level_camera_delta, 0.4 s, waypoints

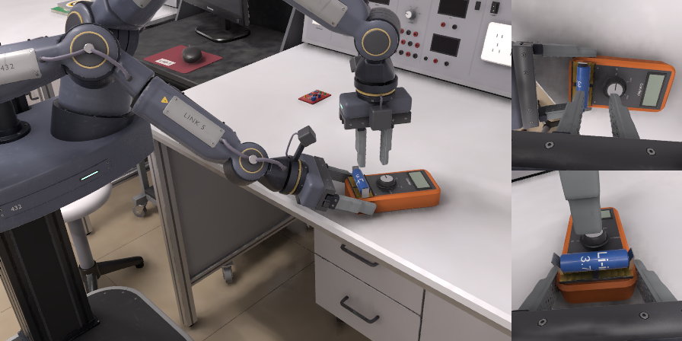R 151 590 858, 92 39 8, 9 0 -100, 82. L 169 517 861, 0 100 0, 100 0 9, 29. Camera 609, -4 52 85, 100 7 0

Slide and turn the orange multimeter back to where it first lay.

R500500500500500500528 L503500500501508500540
